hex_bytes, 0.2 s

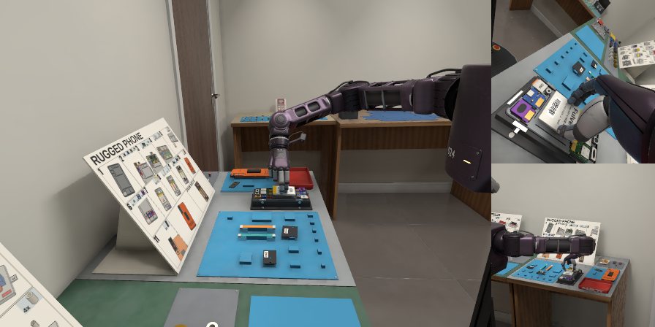R 101 358 818, -1 100 0, -9 0 -100, 39, tips 13 14 104, 19 62 105, 6 69 106, -9 36 47, -19 35 43. Base. Camera 411, -1 32 95, 100 4 0

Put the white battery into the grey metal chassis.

80A7F6806800800800B4F800800800800800800800800800800800800800800800800800800
